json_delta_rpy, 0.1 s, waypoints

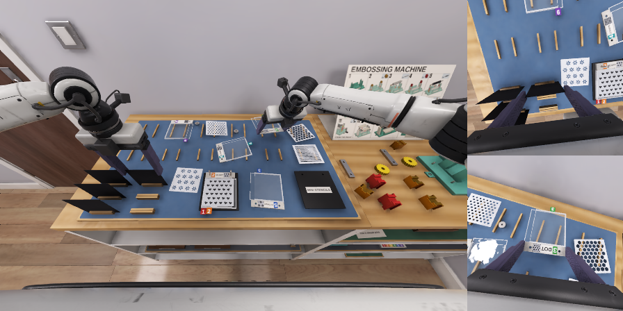R 662 -164 912, 45 9 -89, 17 -98 -1, 106. L 420 284 956, 0 -1 -100, 0 -100 1, 99. Base. Head 0 50. Camera 147 0 1354, 64 0 -77, 0 -100 0

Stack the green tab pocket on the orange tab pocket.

{"right": {"position": {"x": -22.8, "y": 0.4, "z": 0.3}, "rotation": {"roll": 0.3, "pitch": 2.7, "yaw": 0.7}, "grip": 0.79}, "left": {"position": {"x": -0.4, "y": 0.8, "z": -0.1}, "rotation": {"roll": 0.1, "pitch": -0.2, "yaw": -0.2}, "grip": 0.74}, "base": {"forward": 0.4, "left": 0.0, "turn_left": 0.0}, "head": {"pan": 0.1, "tilt": -0.1}}
